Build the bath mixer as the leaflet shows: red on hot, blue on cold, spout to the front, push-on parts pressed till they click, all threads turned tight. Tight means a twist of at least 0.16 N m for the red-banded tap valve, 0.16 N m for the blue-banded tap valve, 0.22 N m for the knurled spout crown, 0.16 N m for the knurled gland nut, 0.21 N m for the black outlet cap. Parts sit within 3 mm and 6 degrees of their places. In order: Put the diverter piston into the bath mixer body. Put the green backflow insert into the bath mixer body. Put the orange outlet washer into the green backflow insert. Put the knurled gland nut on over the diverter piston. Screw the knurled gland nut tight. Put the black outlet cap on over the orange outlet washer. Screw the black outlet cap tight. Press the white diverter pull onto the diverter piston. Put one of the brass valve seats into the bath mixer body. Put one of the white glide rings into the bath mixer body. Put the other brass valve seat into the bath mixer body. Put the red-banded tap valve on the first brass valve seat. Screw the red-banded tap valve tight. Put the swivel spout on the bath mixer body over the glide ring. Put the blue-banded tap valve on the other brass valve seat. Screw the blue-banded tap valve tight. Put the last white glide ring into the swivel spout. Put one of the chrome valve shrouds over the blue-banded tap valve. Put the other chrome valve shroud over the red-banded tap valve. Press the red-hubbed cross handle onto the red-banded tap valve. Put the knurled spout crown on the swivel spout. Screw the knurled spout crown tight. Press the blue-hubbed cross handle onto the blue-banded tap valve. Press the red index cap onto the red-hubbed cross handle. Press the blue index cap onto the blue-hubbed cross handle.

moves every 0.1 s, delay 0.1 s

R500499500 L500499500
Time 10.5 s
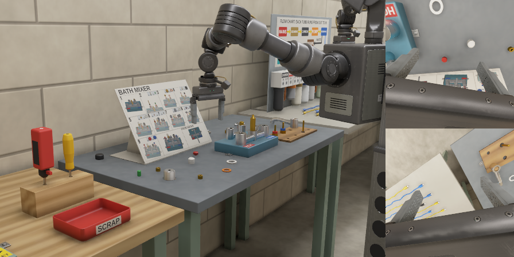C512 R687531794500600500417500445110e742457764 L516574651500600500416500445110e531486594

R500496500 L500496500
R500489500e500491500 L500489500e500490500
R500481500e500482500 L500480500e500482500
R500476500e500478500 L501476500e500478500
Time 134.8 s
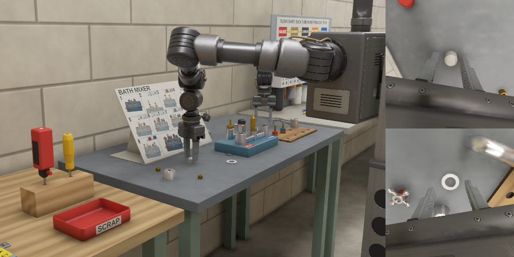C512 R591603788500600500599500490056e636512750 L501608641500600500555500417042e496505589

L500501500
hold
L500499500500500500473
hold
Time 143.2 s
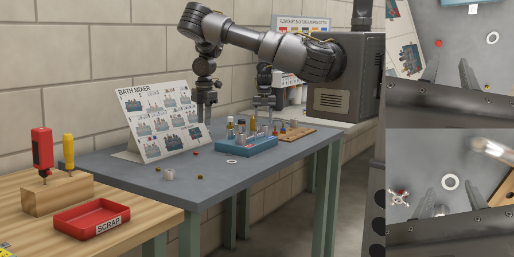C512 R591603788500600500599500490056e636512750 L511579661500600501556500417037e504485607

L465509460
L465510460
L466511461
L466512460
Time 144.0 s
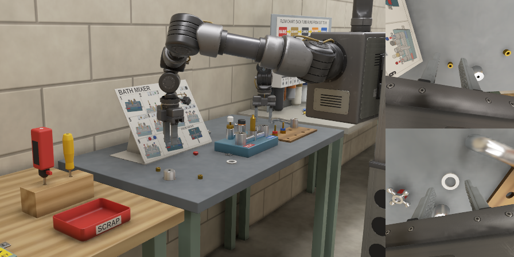C512 R591603788500600501599500490056e636512750 L481591627501600501556500417037e496494575

L475522472
L487522484
L495516494
L499507499
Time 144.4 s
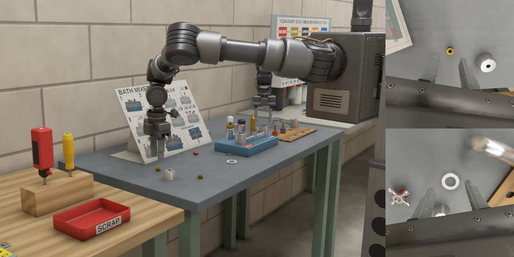C512 R591603788500600501599500490056e636512750 L472601617501600500556500417037e495501568

hold
hold
L500499499
L500503500
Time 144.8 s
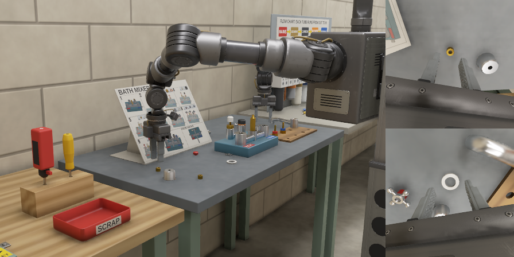C512 R591603788500600500599500490056e636512750 L472602617500600500556500417037e495502568

L502511501
L502516502
L501518502
L501514500
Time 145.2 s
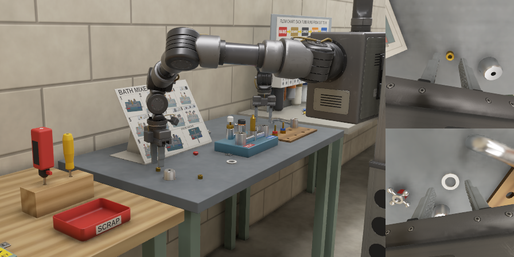C512 R591603788500600500599500490056e636512750 L472607617500600500556500417037e494504569

hold
hold
hold
L500499501500500500472
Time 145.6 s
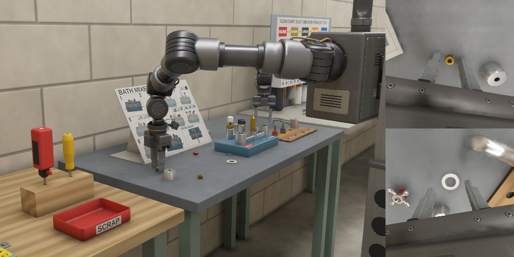C512 R591603788500600500599500490056e636512750 L472610617500600500556500417037e494507570

hold
hold
hold
hold
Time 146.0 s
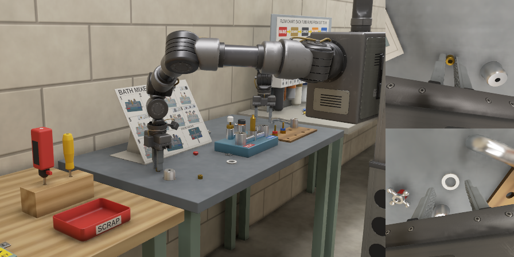C512 R591603788500600500599500490056e636512750 L472610618500600500556500417015e494507570

hold
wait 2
L503489501
L508479505
L519474514
